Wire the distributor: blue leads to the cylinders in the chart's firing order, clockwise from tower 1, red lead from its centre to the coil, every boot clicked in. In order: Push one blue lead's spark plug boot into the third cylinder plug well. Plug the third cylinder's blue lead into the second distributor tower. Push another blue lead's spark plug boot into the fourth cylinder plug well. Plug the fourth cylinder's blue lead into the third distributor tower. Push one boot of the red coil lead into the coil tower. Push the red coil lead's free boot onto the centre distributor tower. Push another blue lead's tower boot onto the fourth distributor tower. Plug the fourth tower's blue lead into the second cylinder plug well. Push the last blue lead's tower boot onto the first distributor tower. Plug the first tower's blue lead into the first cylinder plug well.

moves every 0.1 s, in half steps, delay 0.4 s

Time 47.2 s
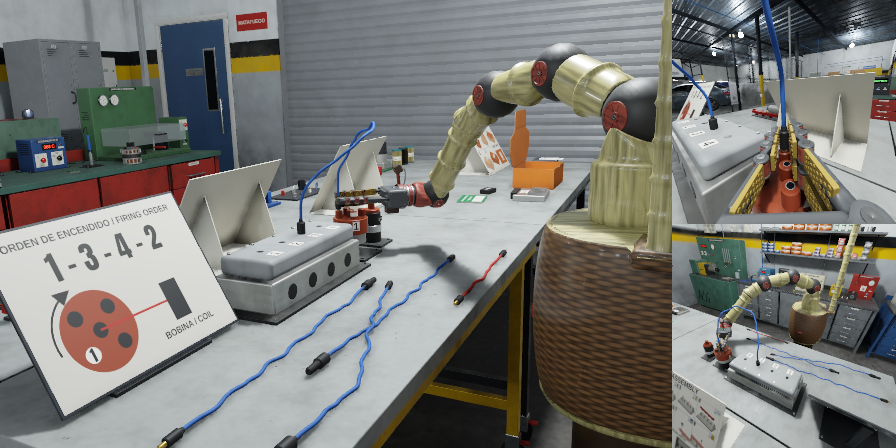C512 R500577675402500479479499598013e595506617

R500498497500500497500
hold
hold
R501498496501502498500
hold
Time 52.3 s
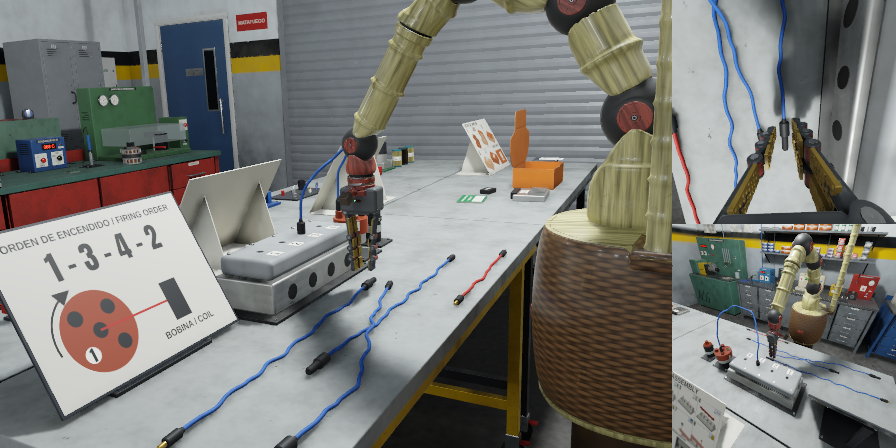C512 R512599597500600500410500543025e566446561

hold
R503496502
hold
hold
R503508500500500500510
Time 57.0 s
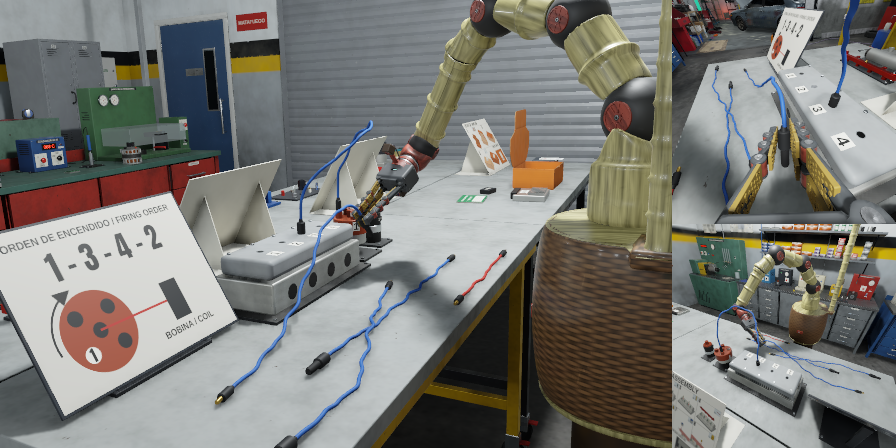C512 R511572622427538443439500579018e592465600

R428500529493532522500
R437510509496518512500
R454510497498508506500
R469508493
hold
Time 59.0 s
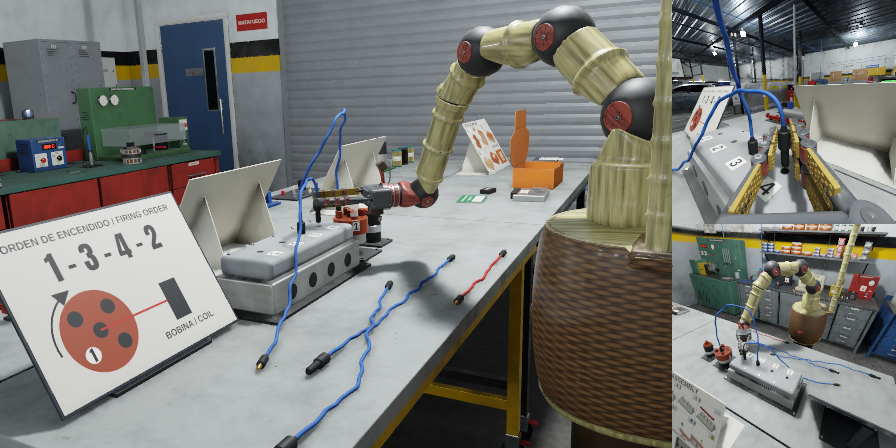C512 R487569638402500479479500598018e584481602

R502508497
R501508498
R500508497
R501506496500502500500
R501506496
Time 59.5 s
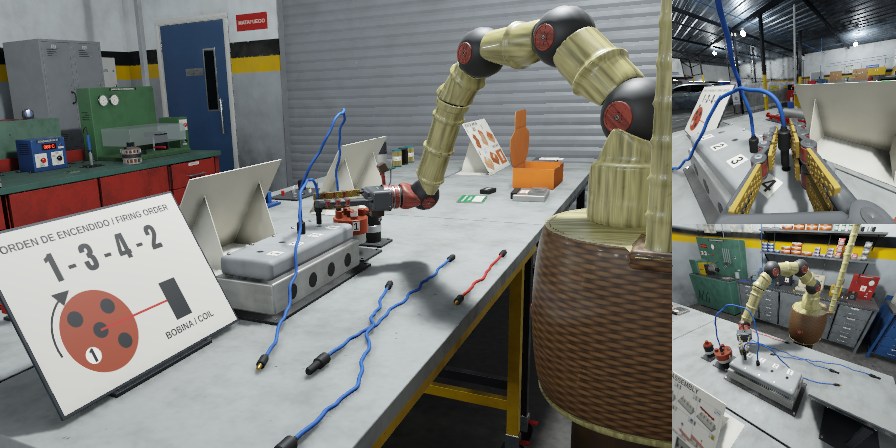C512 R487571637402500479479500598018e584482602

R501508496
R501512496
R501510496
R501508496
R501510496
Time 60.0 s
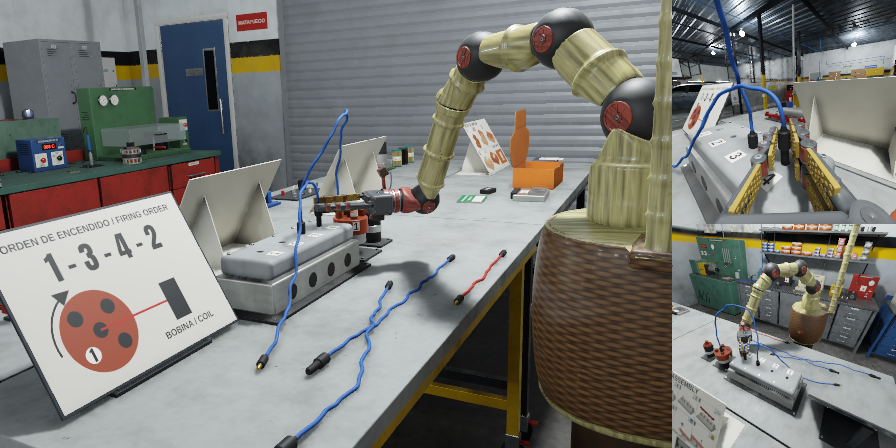C512 R487574637402500480480500598018e583484603

R501514496
R501514496
R501512496
R501516496
R501518496
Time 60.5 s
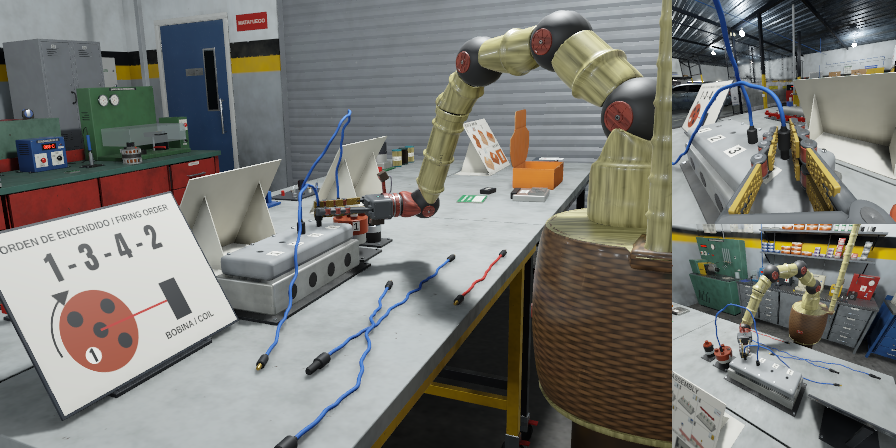C512 R487576637402500480480499598018e583487603

R501522496
R501522496
R501522496
R501520496
R501520496
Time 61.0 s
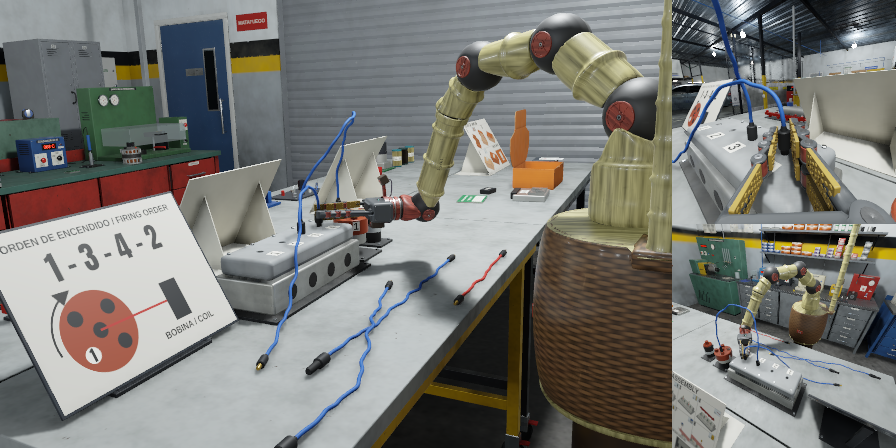C512 R487579638402499480480500598018e583489604

R501524496
hold
R498498499500500500500
R500498497500500497500
hold
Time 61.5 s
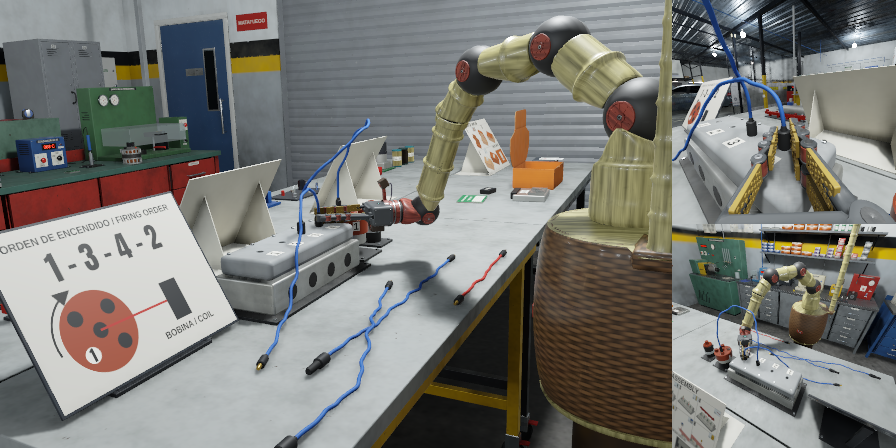C512 R487580638402498480480499598018e582492605

hold
hold
hold
hold
R502496494500502497500
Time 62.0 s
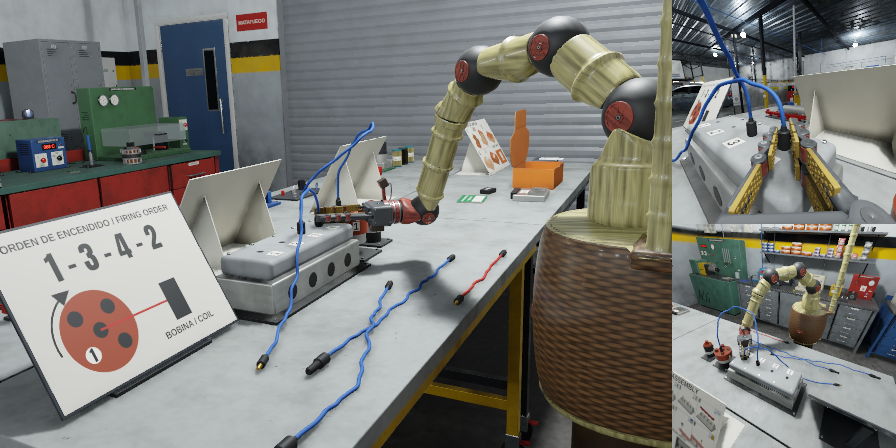C512 R487580638402499479479500598018e582491604

R502492494
hold
hold
hold
R504494495500498500512
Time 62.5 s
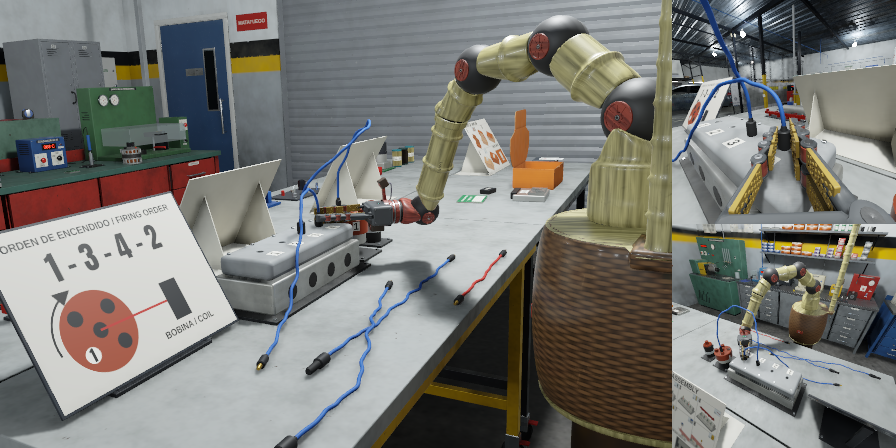C512 R487580638402500480480500598018e583490604

R504496495
hold
hold
R508496496
R516496500
R535494505
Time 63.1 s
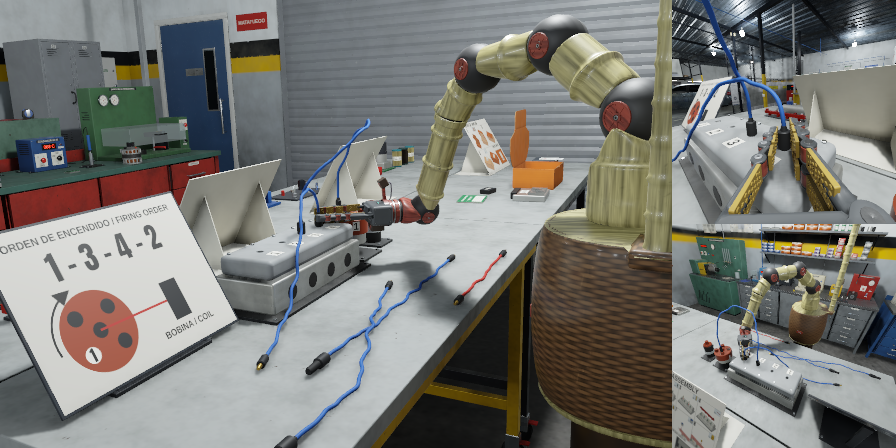C512 R487580638402499480480500598018e583490604

R555490505501498498500
R567488492503488490500
R566486468507476482500
R550486435510458472500
R530492401516442464500
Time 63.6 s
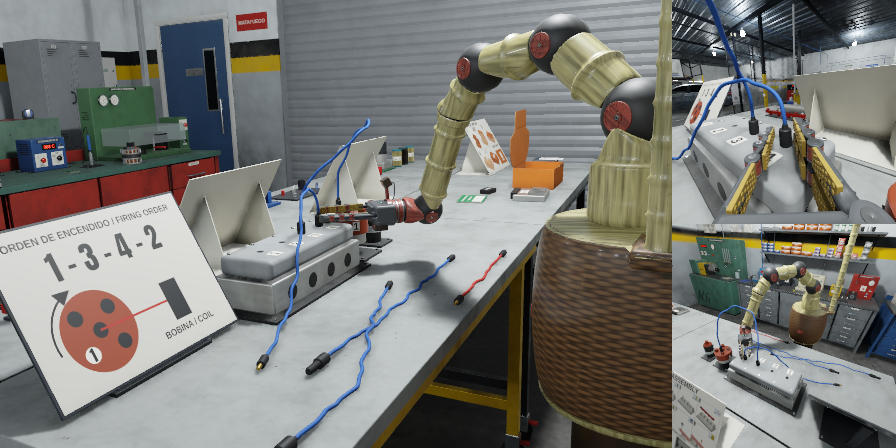C512 R492580638402500480480500598030e587488605

R512494379525430456500
R502496366533424455500
R499494361539422457500
R500496356543422462500
R500494356548422469500
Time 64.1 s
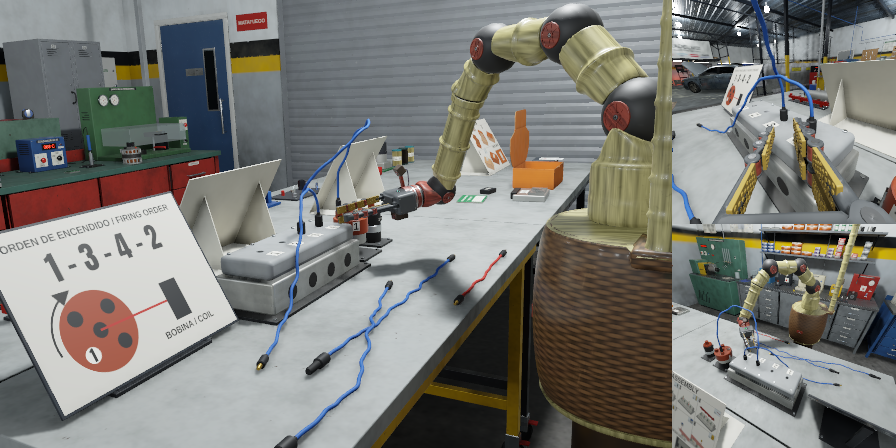C512 R504578624415522452451499587030e589474602

R501494355550420476500
R499496356554420484500
R497498357553420491500
R488498368548416497500
R479502379542412502500
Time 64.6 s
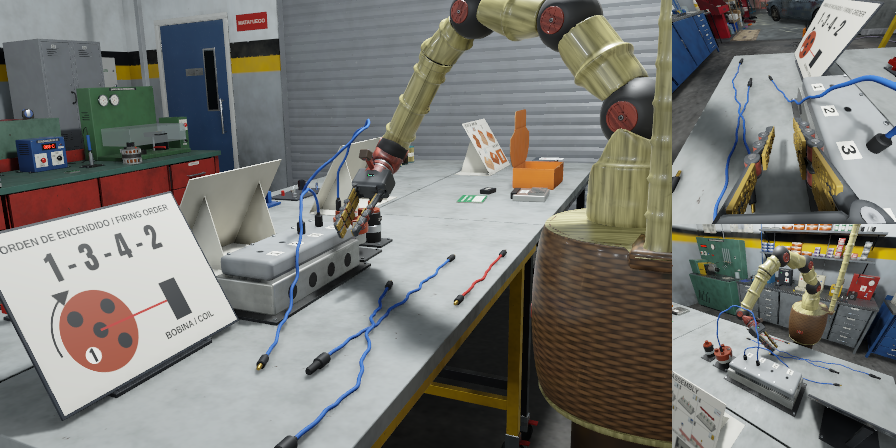C512 R504578591469564430408499540030e573455581

R466506399532404508500
R456510411523400510500
R451510420516398512500
R451512423510398513500
R453510424509396515500
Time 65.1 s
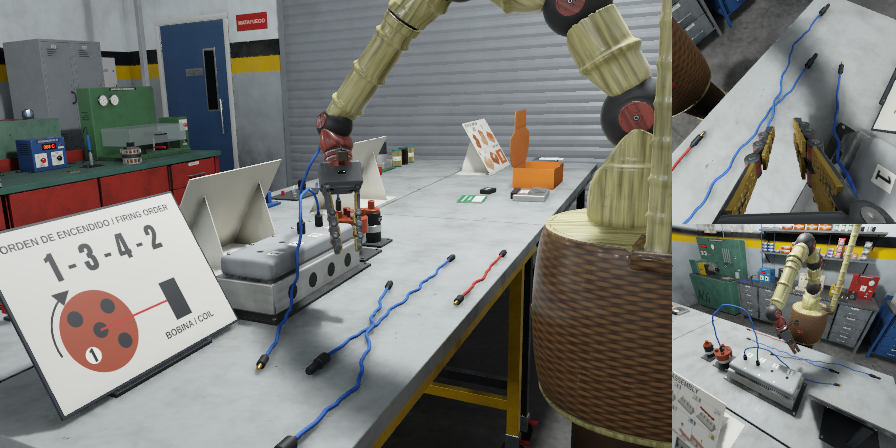C512 R501579558513589457405500469030e559445550

R453512424508396516500
R453510424503396518500
R453512424499396520500
R453512427495398519500
R453512427493398518500
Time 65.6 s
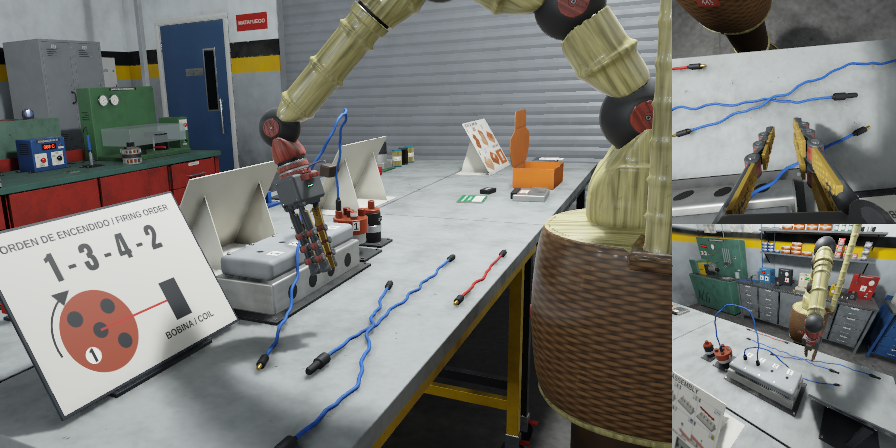C512 R488582538528595489465500406030e549449529

R452512429492398517500
R452512429488396516500
R454518433486400512500
R457524438484408510500
R467534451487426507500
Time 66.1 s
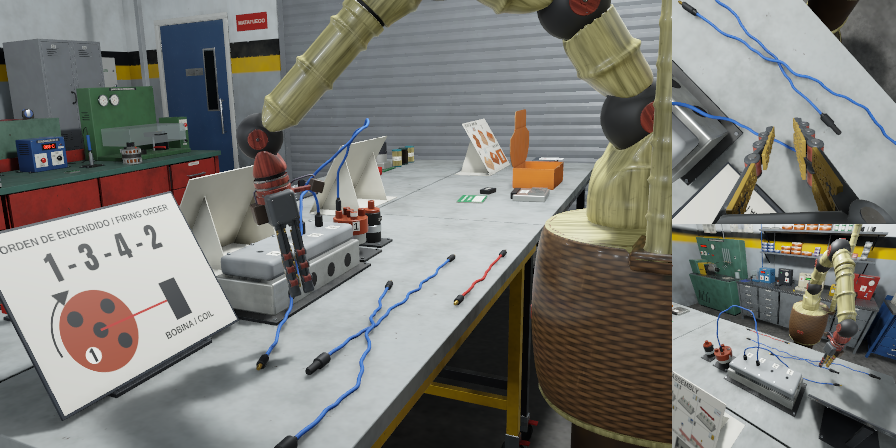C512 R474586517512599508559499420030e547450514

R476538463491446505500
R488538480493470502500
R496528492496488502500
R502514501
R503502502499500502500
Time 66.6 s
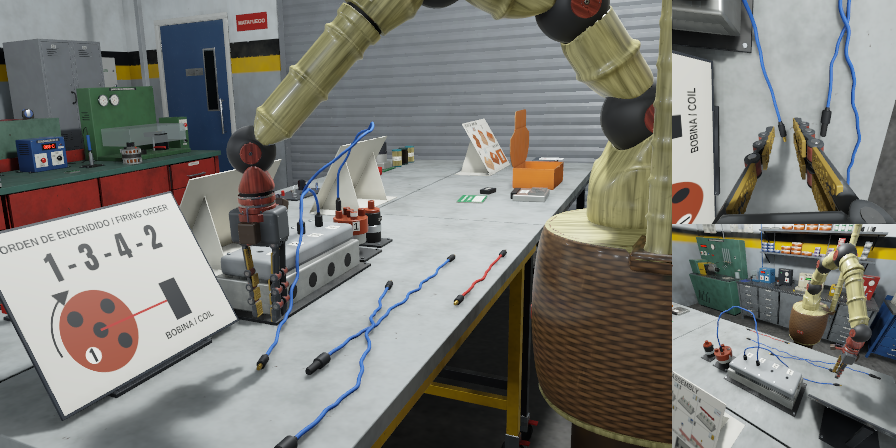C512 R464593504502600502597499475030e543456509

R504496501499500502500
R504496501
hold
R503504502
R503514502
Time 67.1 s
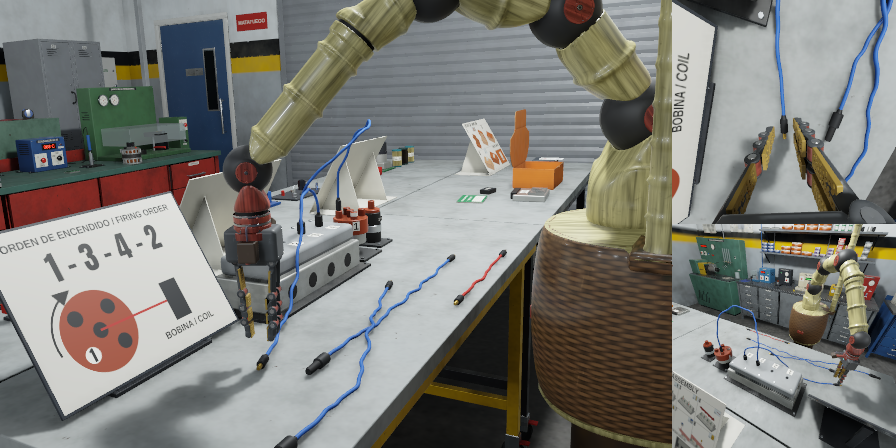C512 R463599502501600500599499485030e542459509

R505530504
R503546502
R505552504
R503544502
R503526502500500503500
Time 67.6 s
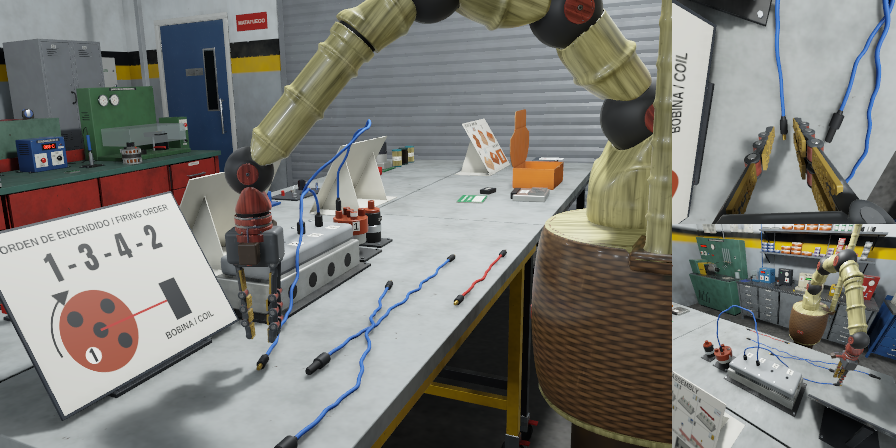C512 R463602502501600500599499484030e540461509

R503512500
R504504501
hold
hold
R503500500500500500470
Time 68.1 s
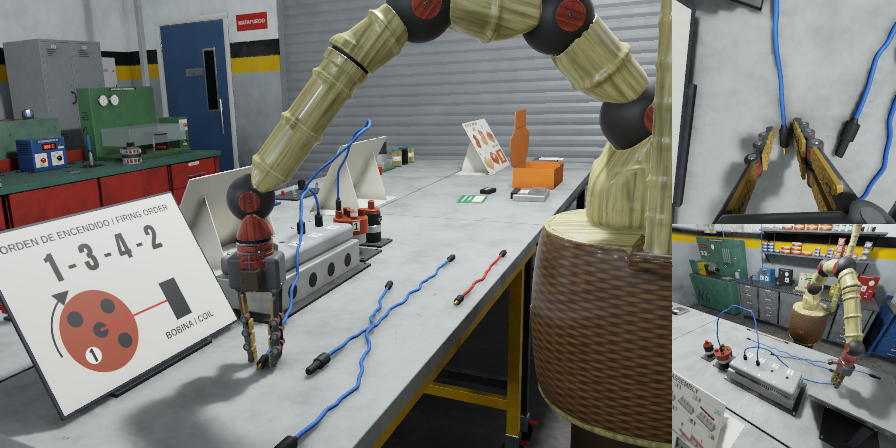C512 R463612503500600500599500484030e537467509

hold
hold
hold
hold
hold
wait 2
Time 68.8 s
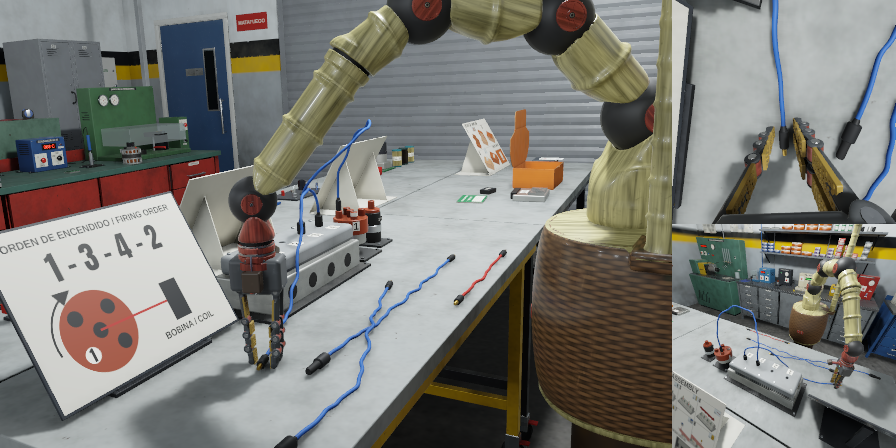C512 R463612503500600500599500484030e537467509

hold
hold
hold
R504490501
R505478504
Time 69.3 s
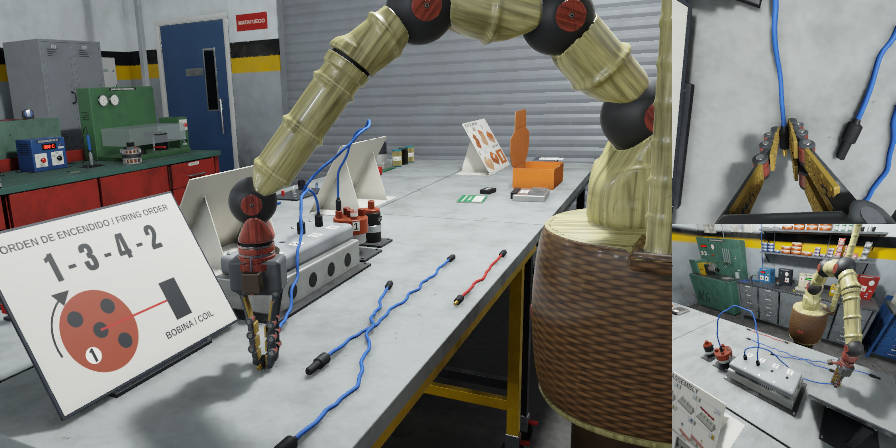C512 R463612503500600500599500484014e537467509

R507458511500504500500
R515444522500512500500
R530432542500522500500
R545426562498532499500
R558422585498540499500
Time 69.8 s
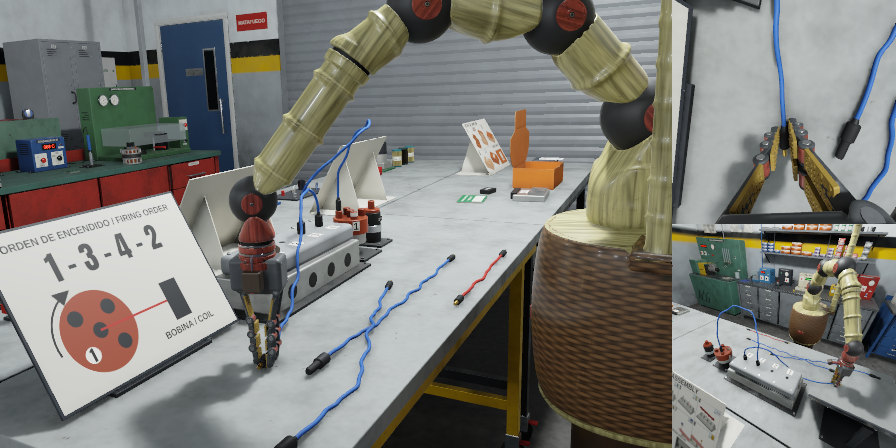C512 R463610503500600500599500484014e539465509

R564426597500548497500
R567428602501550498500
R567428602502552497500
R570426602502552497500
R570426602501552498500
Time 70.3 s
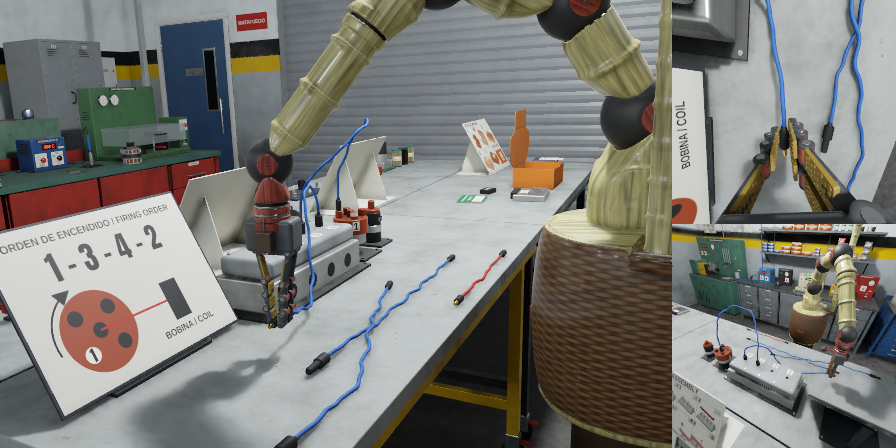C512 R473594517499600499592501461014e550448519

R570428602501550498500
R569428603500552497500
R569428603501552496500
R569428603501552498500
R569428603501550498500
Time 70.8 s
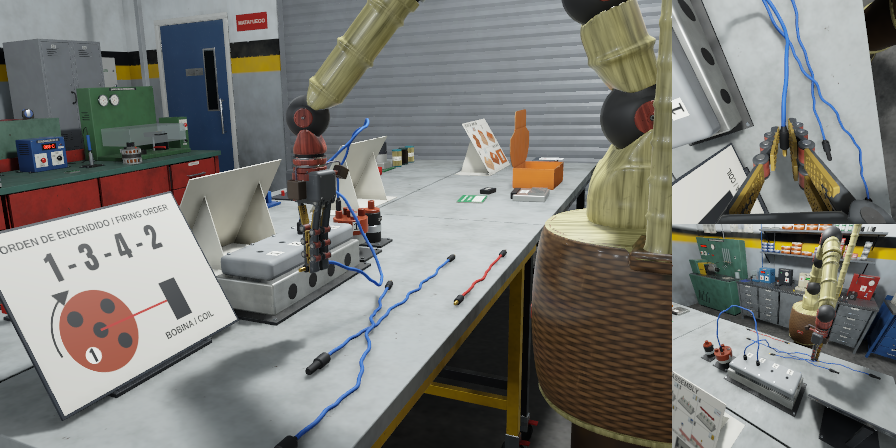C512 R491575545498600499563500422014e567433529

R569426603501552498500
R569426603501552496500
R569428603501552496500
R569428603501550498500
R569428603501552498500
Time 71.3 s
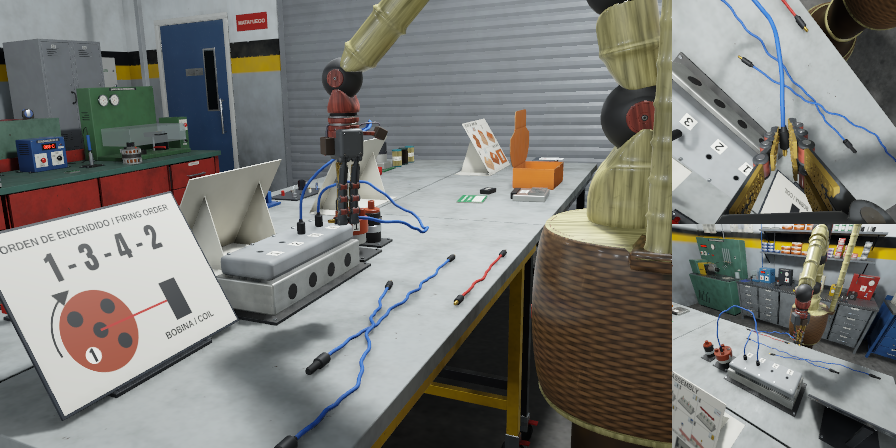C512 R505559567499600499528500404014e584423537

R567430602501554496500
R563436601499558494500
R556452596497564488500
R549470593492572484500
R540490588486582479500
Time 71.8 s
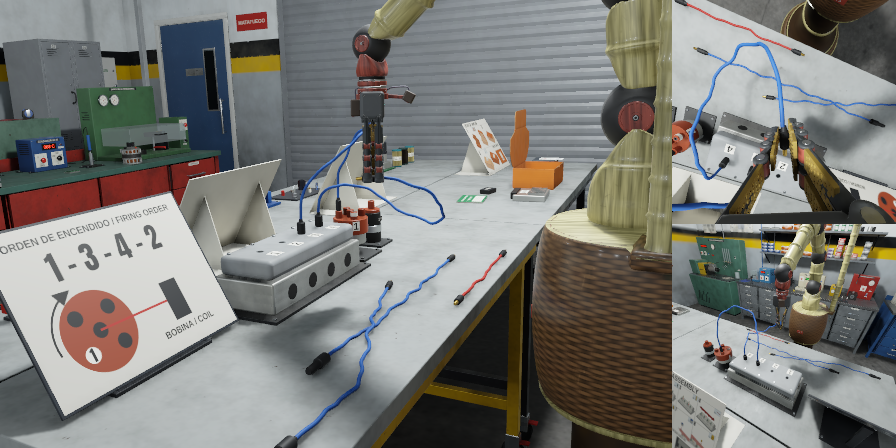C512 R522542593499600499483499401014e597417542

R534502583480592477500
R533512580475596477500
R533512580471596482500
R536514580467596489500
R537514578467596494500
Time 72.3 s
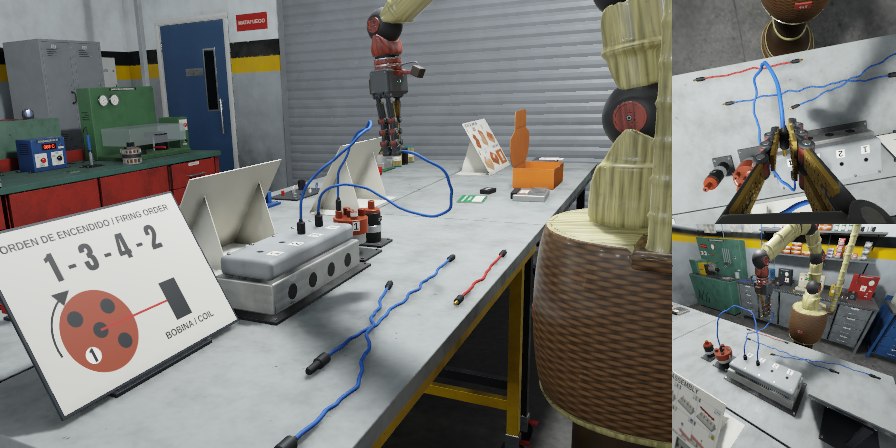C512 R534534617509599487423499436014e594422557

R536516577466596501500
R529518576464594507500
R512524581460588514500
R494532585457580522500
R469544590454572532500
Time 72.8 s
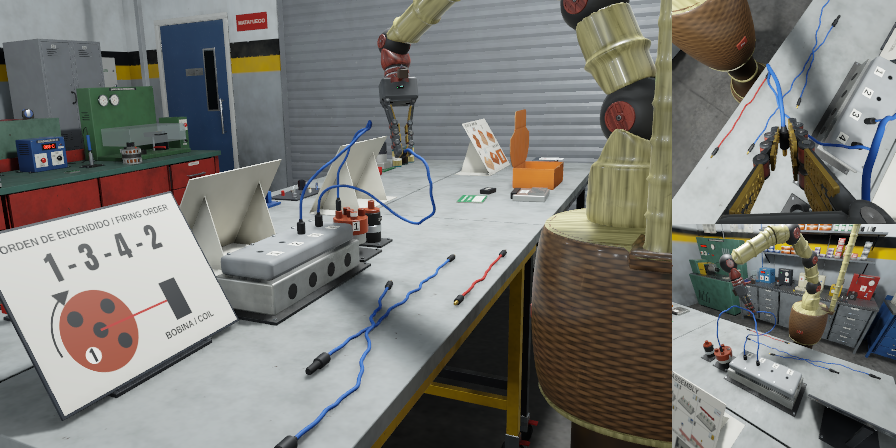C512 R542538637494590457401500513014e595436582

R448554594454564542500
R435562597457560550500
R431562596461558556500
R429562592465558559500
R429560586471556562500
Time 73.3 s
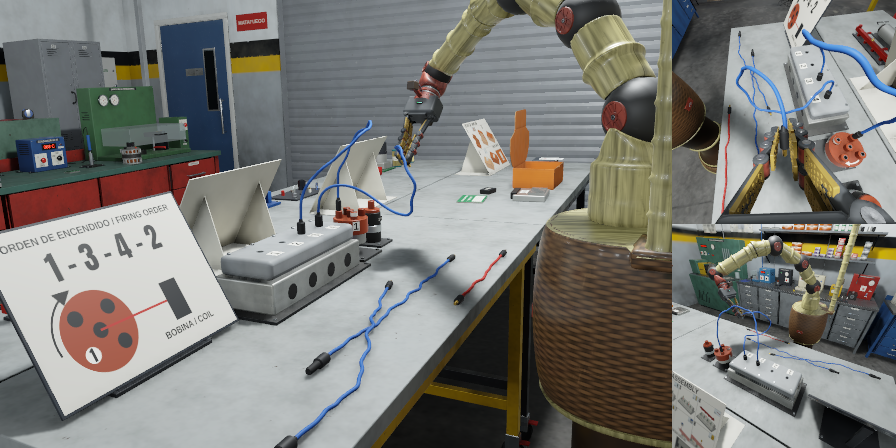C512 R541546657451568446426501568014e605458606

R425558571480550553500
R423554551486540543500
R424544524493526528500
R432536505496516515500
R448520494499508507500
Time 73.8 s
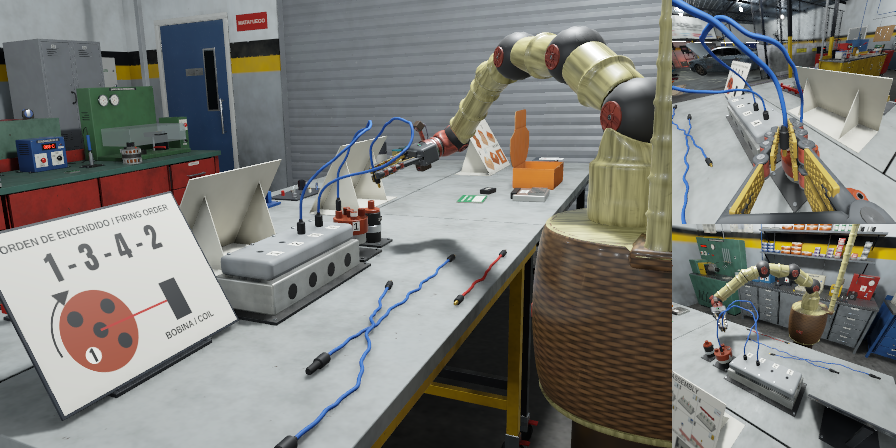C512 R523561681408518464464500593014e608493620

R468510492
R485502493
hold
hold
hold
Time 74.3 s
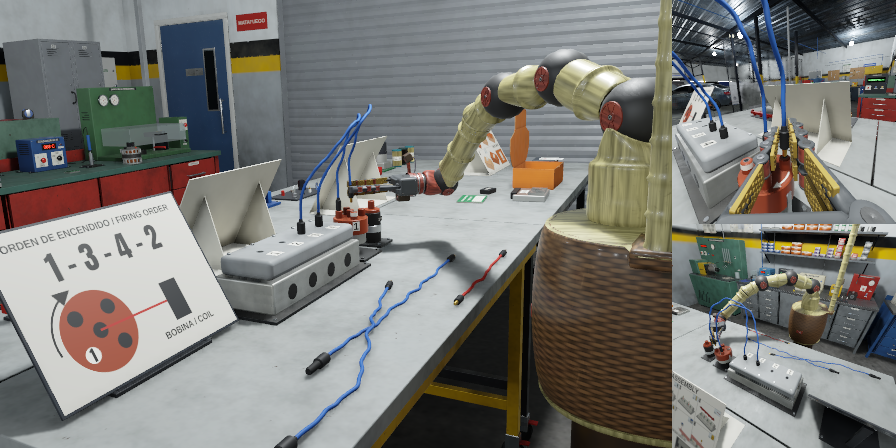C512 R507571686402500479479500598014e601507620

hold
hold
R501496496
hold
hold
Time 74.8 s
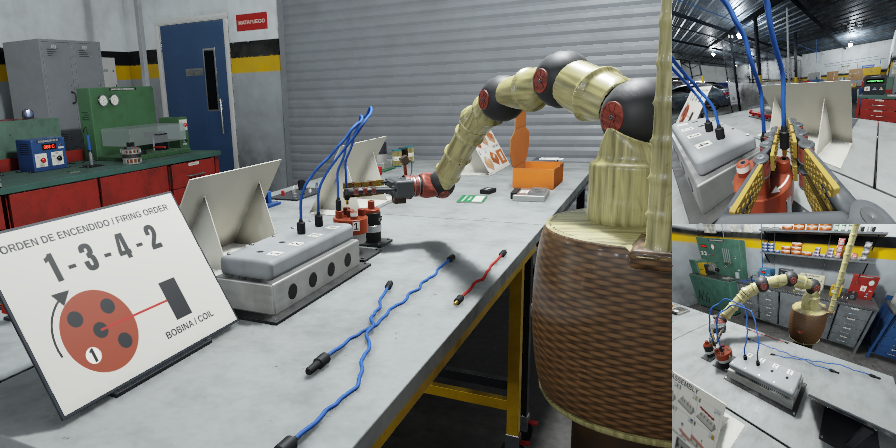C512 R506572686402500479479500598014e600507620

R501496496
hold
R499498494
R499502492
R499506492
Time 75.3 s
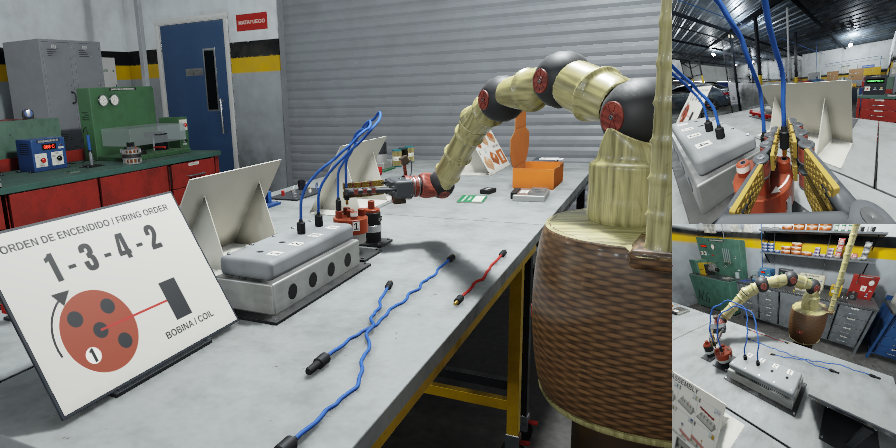C512 R506572686402500479479500598014e600507620

R501508493
R501508496
R501506496
R501508496
R502510494
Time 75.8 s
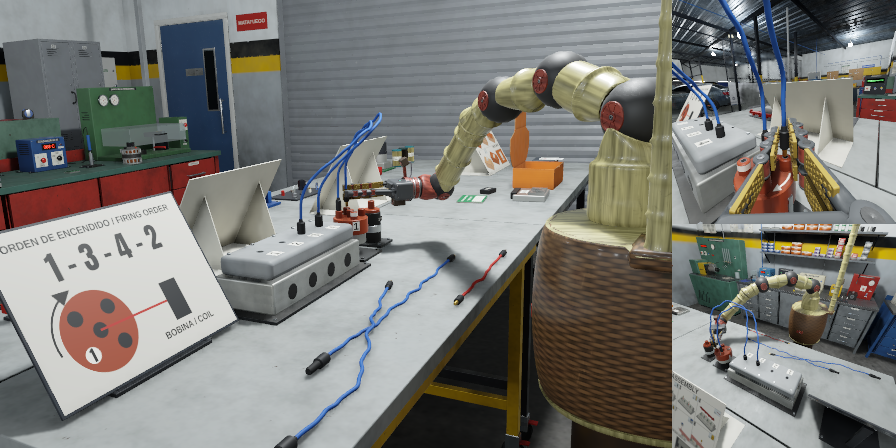C512 R506574685402500479479500598014e600509620

R502512494
R502514494
R502514494
R502518494
R501522496
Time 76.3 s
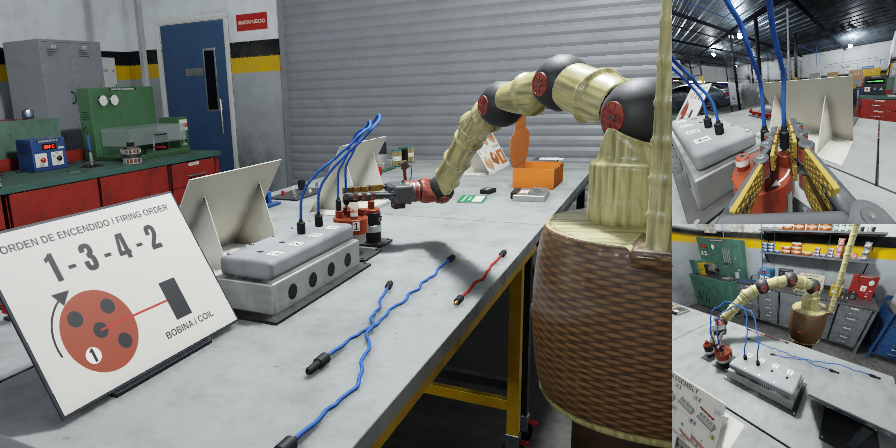C512 R506576685402499479479500598014e600511620

R501526496
R501528496
R502526494
R502528494
hold
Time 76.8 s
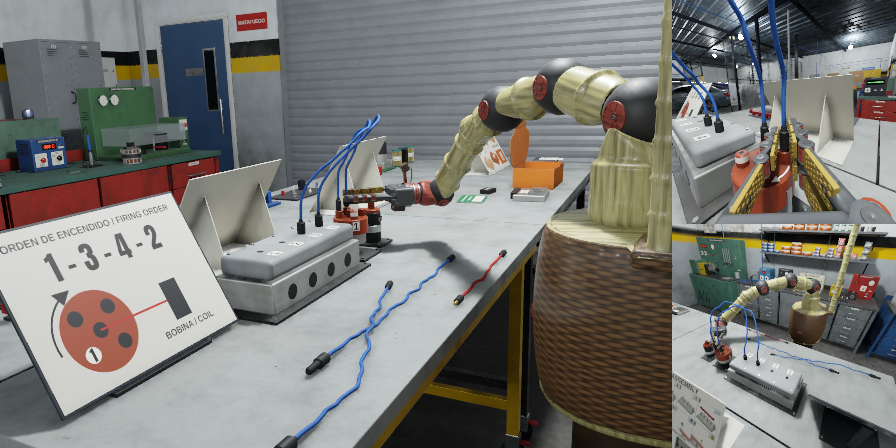C512 R506577685402498479479499598014e600515620

R500498497498500499500
R501498496500502497500
hold
R501498496
R501498496501500498500
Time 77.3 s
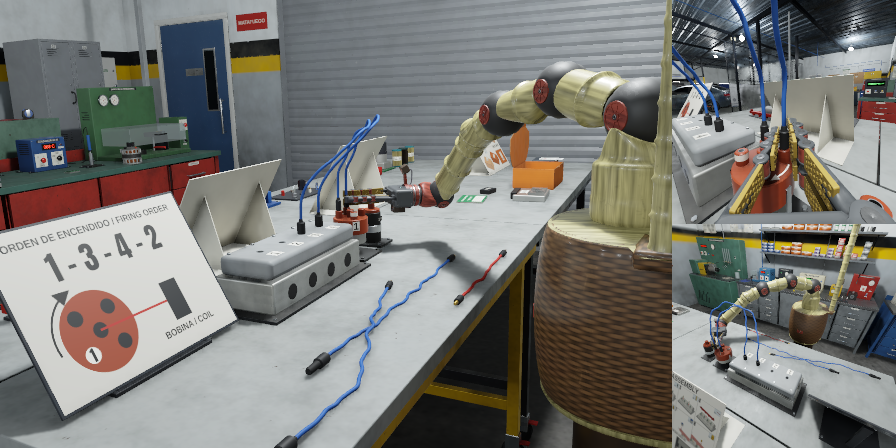C512 R506577685402497479479499598013e599517620

hold
R502498494500500497500
R502496494
R502492494
R502492494500500497500
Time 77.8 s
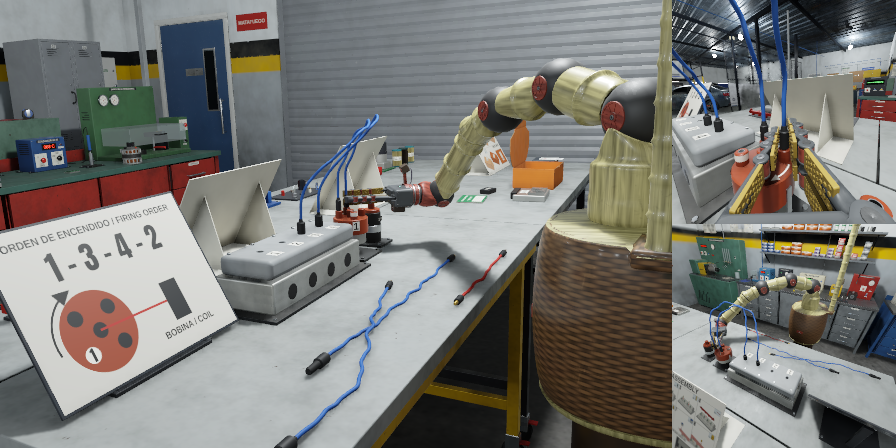C512 R506577685402498479479499598013e600514620

hold
hold
R502494494500500500511
R502496494
hold
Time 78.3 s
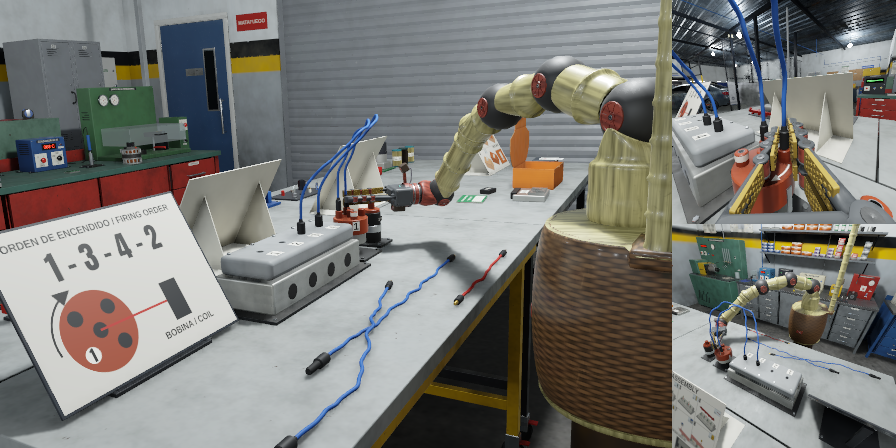C512 R506577685402500480480500598013e600511620

R504496495
R508496499
R517496501
R537492504
R563490507500498497500
R592490504503492490500
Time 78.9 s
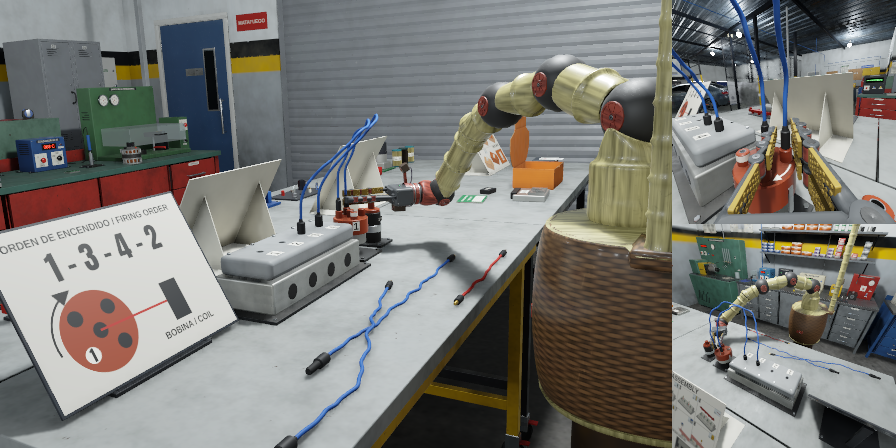C512 R506577685402500480480500598025e600511620

R612494494506486477500
R623498480511478463500
R627504466517470450500
R627512456523464442500
R627514453527462437500
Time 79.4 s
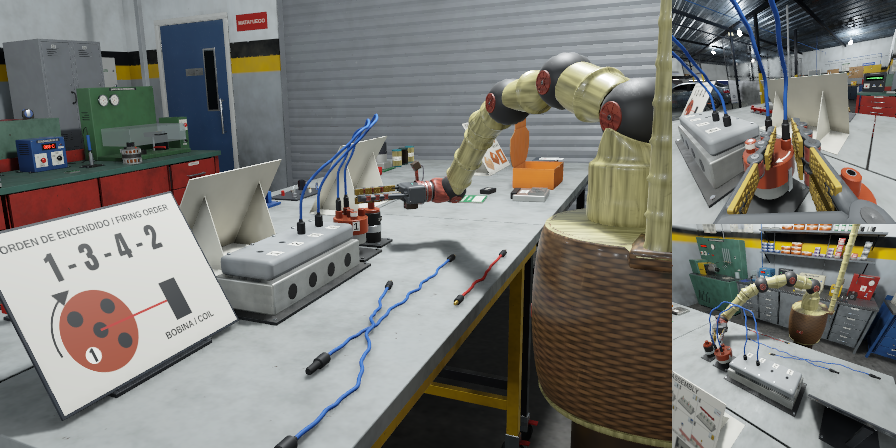C512 R520577687403504477477500597025e609506622

R627516450533460437500
R627514450536460439500
R626516447540458440500
R628518446543458442500
R628516446548458446500
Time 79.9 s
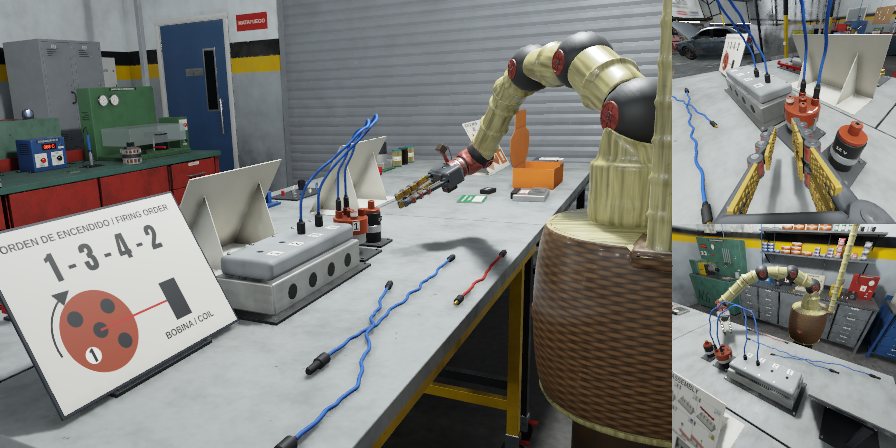C512 R555580677427554459451499587025e619483619

R628518446550460450500
R624522448552462454500
R617528450550464460500
R595538458541470468500
R569544468532478477500
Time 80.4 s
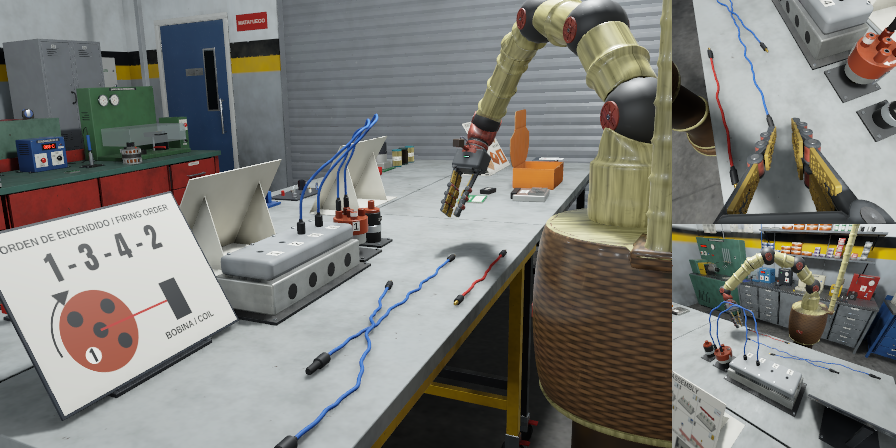C512 R584585666468589468427498568025e619455603

R538542482520486485500
R516534492
R502518497
hold
hold
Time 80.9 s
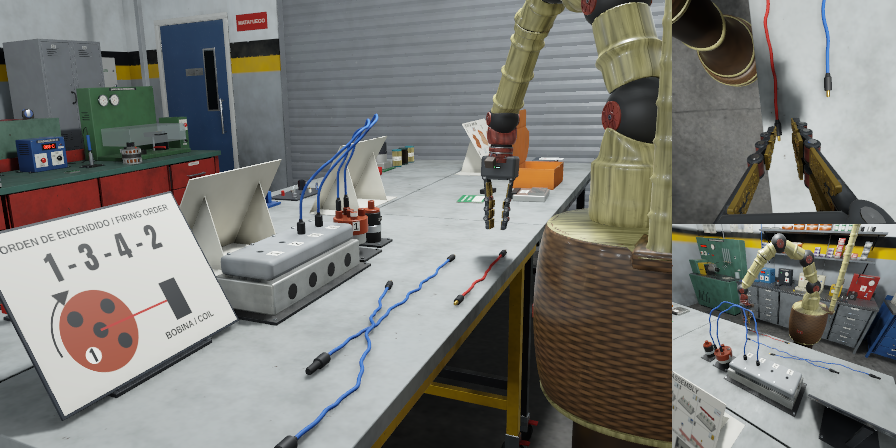C512 R608595655498600499412499548025e620445591

hold
hold
R501508498501500498506
R502524501
R502544501
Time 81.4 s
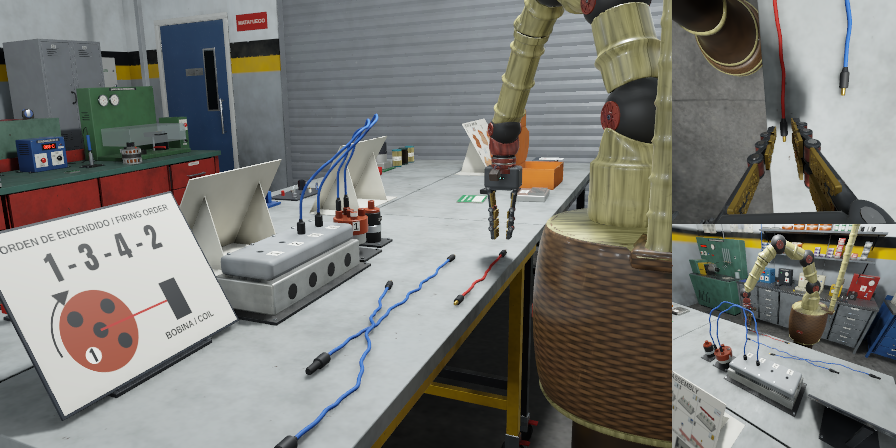C512 R608598655499600500412500547025e620446592

R503552502
R503548500503500500500
R501536498
R500520497
R501510496
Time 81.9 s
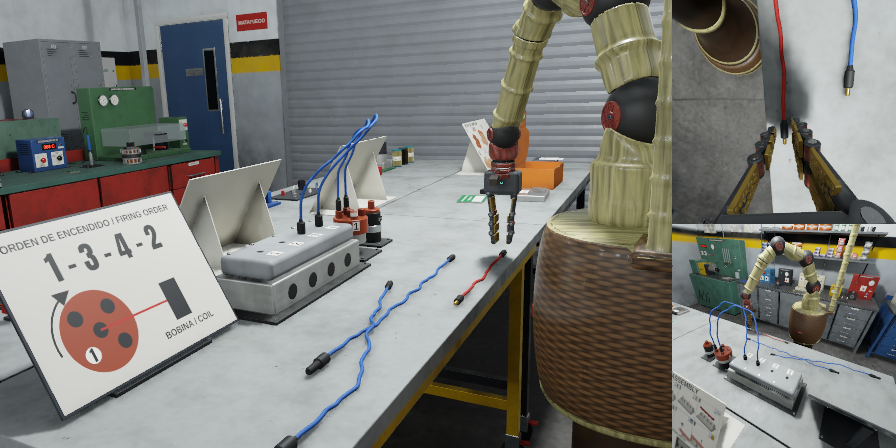C512 R609604656500600500412500547025e619451596

R501502498
hold
hold
R501500498500500500490
R501500498500500500490
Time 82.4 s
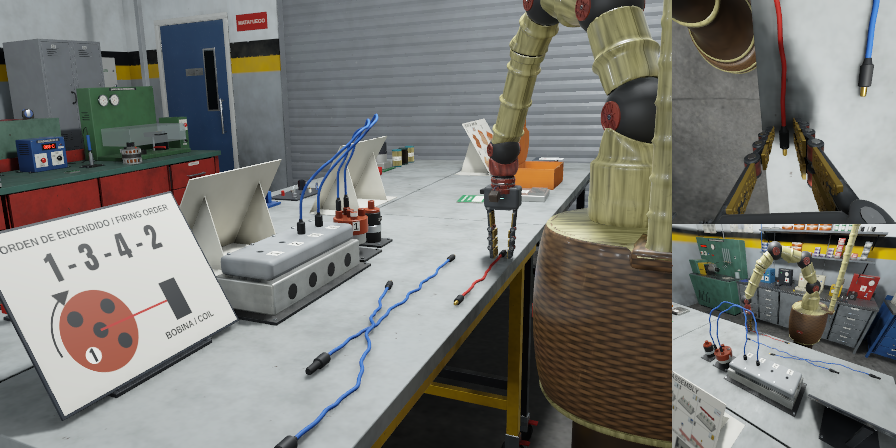C512 R609612656500600501412500547031e619455598

R501500498500500500490
hold
hold
R500500497501500498470
hold
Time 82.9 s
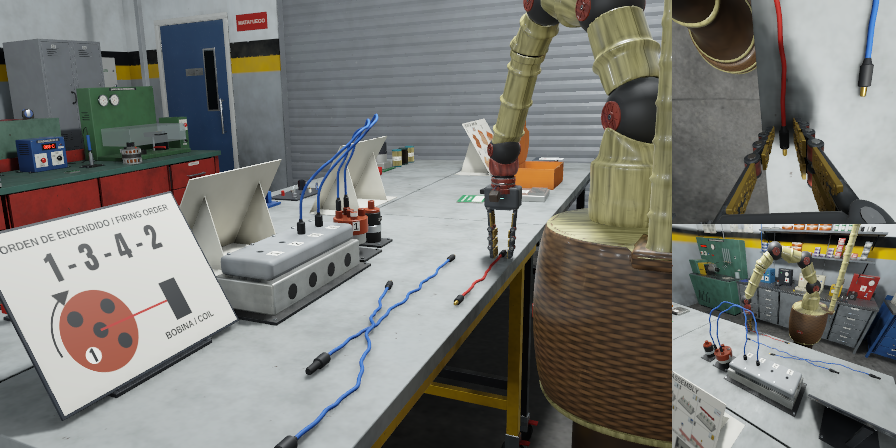C512 R609612656500600500412500547031e619455598

hold
hold
hold
hold
hold
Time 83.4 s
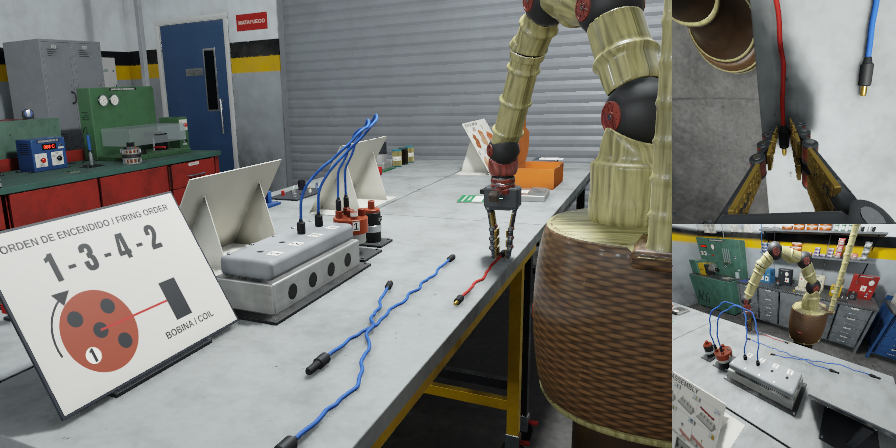C512 R609612657501600501412500547020e619455598

R502490497
R502480497499500502500
R495460506495504503500
R486446517488510508500
R473432540476518514500
